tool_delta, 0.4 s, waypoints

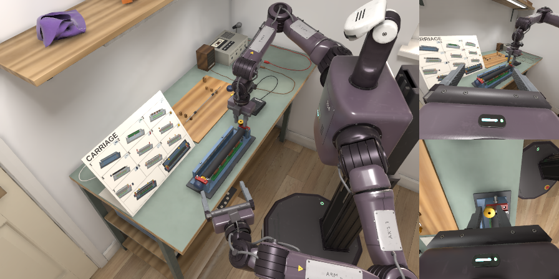R 88 938 936, 0 100 0, 83 0 -56, 33. L -1 764 475, -24 10 97, 97 -1 25, 110. Base. Camera 1032, -4 75 67, 100 5 0

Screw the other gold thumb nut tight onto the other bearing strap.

R500500466 L501500500500500500500 B500500500
